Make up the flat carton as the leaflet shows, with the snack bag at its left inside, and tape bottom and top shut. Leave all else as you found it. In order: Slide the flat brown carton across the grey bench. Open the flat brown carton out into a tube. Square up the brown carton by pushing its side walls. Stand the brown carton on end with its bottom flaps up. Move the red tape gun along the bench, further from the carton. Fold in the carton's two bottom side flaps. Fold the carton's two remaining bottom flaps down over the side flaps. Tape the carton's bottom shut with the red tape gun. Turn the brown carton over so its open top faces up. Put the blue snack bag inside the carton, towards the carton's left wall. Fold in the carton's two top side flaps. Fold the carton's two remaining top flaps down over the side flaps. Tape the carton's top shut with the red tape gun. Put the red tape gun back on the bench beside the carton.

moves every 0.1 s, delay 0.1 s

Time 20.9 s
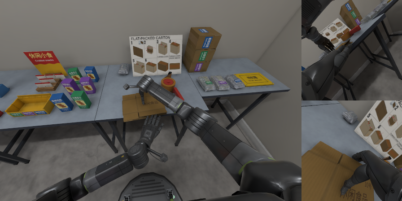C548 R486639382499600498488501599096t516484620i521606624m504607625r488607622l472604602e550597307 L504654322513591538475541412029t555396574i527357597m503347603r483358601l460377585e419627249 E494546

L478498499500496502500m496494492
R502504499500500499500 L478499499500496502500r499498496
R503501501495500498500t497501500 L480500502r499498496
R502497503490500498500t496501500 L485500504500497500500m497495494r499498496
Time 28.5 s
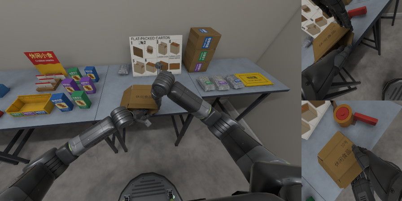C548 R491613354424561522565568534031t555603574i526644595m504655599r482646596l460623584e574600303 L487643328508599489469492405030t555396574i525354594m505348604r483355597l460377585e409612271 E494546

R488495500i500500499r501498503l500500498 L500510495491501499500i506504504m499515513
R483492500i500498504m500496505l500501498 L500510495490502498500i506504505
R480491500m500495506r500497504 L500509495490502497500
R478493500500498502500i500498503m500494507l500500501 L500510495491502498500i507505505m498513511e499498503
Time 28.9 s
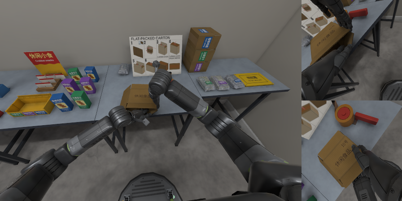C548 R488610354425562522566568534032t555603574i526644595m504657597r482649593l460624581e570599306 L487643328513598487469492405029t555396574i525355594m506350605r483355598l460377585e408613269 E494546

R478495500i500499502m500492509 L502510495491502499500i507506506m497512510
R478497500i501501500m500493509r500494508l500499502 L502510495491503500500i508506507m497511509
R477499500m500492510l500498502e486498503 Li509506506
R477500500i500500501m500491510r499492510l500498503 Li509506507m497509508
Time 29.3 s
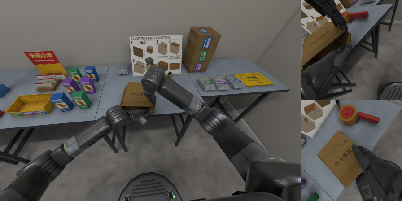C548 R482608354426563522567566535032t555603574i527644597m505657597r484650591l460624582e563596309 L486642328518597487470493405029t555396574i523354594m506352607r483355598l460377585e406612269 E494546

R477502501m500491511r499491511 Li510508509
R481503501i499501499m500491511r498491511l500499503 Li510507508m496507507
R487505501i498498502m500490511r497490511l500499503 L504511497i511508509m496506506
Ri498502497m499490510r496491510l500500501 Li512505505m495505505
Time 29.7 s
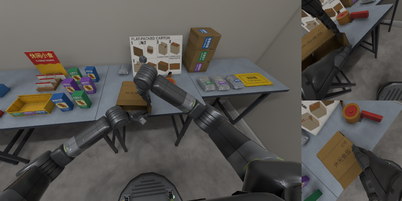C548 R476606354426564522567566535028t555603574i528642599m505651605r485646597l460623585e559595310 L487643328518597486470492405027t555396574i523360601m506349605r483355598l460377585e407612269 E494546

Ri498502497m499490509r496491508 Li512504503m494506505
Ri499504495m499494505r496494505l501497503 Li511499498m494506506r500503503
Ri500503496m499496503l500501498 Li508497496m495506506r500503503
Ri501502497m499499501r497496503l500503496 Li507496495r500502502
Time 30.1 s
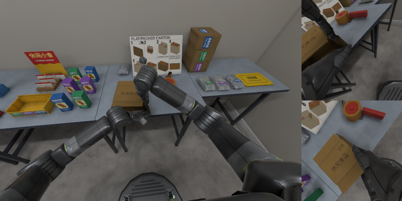C548 R475607354424562521565568535024t555603574i526641600m504644611r483639603l461619590e559596309 L487643327517597485469491405025t555396574i531365605m504347603r482355597l460377585e407612269 E494546

Ri501499500m499500500r497498502l499504495 Li507495494r500501500
Ri501499500m500502498r497499501 Li506494493r500500499
Ri501503496m500503497r497500500 Li503494494r500501500
Rm500503497 Li501495495r500501501
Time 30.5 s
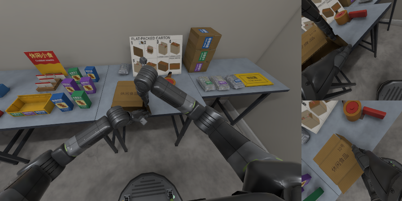C548 R475607354424561521564568535024t555604574i526638603m504646609r483640602l461621588e560596309 L487643327517597485468491406027t555396574i532363603m504346601r482354596l460377585e407612269 E494546

Ri500505494m500507493r497500500 Li501495494
Ri500504495r497500500 Li500494493m497507508
R508502500r497500500 Li502493493
R521503500r497501500 Li502490489
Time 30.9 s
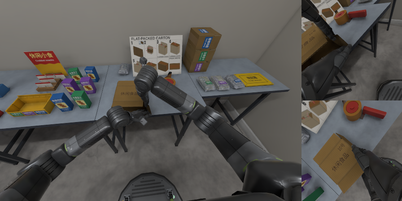C548 R476608354423561521564568536028t555604574i526640601m504653603r483642600l461621588e560596309 L487643327516597485468491406028t555396574i531361601m503345600r482354595l460377585e407612269 E494546

R531506500r497501499 Li501492490m498508509
R534509499r497501498 Li501491488r501502502
R533511499r497500500e531506489 L500509500496501502500i500493490m499508509
R533511499i500499500r498501499e532505488 L498511499500502502500i499494492m498510511r500504505
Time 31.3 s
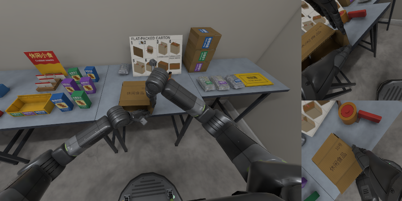C548 R488611353423560521563569535028t555604574i526641601m504653602r480644598l461621588e572599305 L487643327516598485467491406032t555396574i530354594m504344599r484354595l460377585e407612269 E494546

R531510500i500503496r501501500e529504488 L495513498505503501500i499496494m498511512r499504506
R528510499r503500500e526504488 L493515498510504501500i499496494m497511512r499504506
R520507499 L492517498514504501500i499498497m497511511r498502503
R510503499l500499501 L491517498515503501500i499503504r498501501
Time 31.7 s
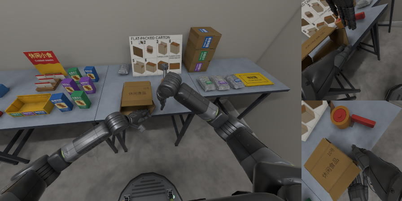C549 R499615353423560521563569535028t555604574i526641601m504653602r482645598l461621588e582600300 L485647328515599502462507408033t555396574i528350587m504347603r484356599l460377585e403614262 E494546

Rl500502497 L492514499516502499500i499506508r498503503
L494510500517501497500i499506508m498507507r499502502
R499499500i500499500 L491505499515501498500m499506505r500499498
Ri501503496 L487502498512502502500m500505504r500497497
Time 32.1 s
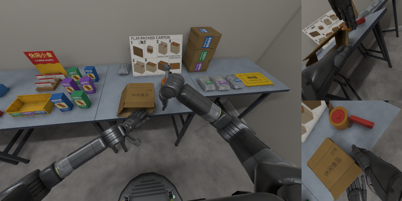C549 R500615353423560521563569535028t555604574i526640601m504653602r482645598l461620588e583600299 L483650329518595525461530413027t555396574i527356596m502354609r482358600l460377585e400617250 E494546

L487500499507502504500m501499499
Rl499502497 Lm502493494
Lm502492492
Ri500503496 Lm501494494
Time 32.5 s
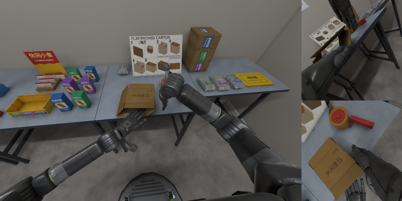C549 R500615353423560521563569535029t555604574i527641600m504653602r482645598l461620588e583600299 L479650329515594530458534416029t555396574i527356597m504349605r482355598l460377585e397616248 E494546

Ri500499500
Ri500503496
hold
L498500491
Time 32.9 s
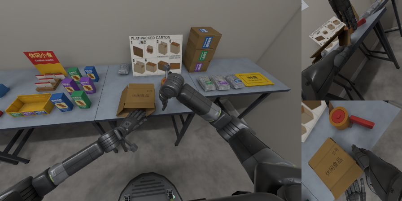C549 R500615353423560521563569535028t555604574i526640601m504653602r482645598l461620588e583600299 L479651329515594530458534416030t555396574i527356597m504346602r482355598l460377585e397616248 E494546

L496500478
L494500468501501500500
Ri500499500 L495499465
Ri500503497 L496499474
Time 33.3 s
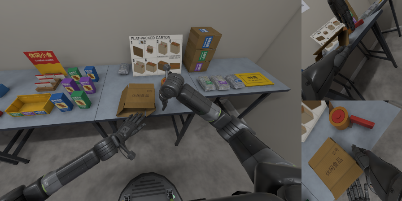C548 R500615353423560521563569535028t555604574i526640601m504653602r482645598l461620588e583600299 L478651318516594531457535417030t555396574i527356597m504346602r482355598l460377585e394616239 E494546

L498499487
hold
Ri500500499
Ri500500499
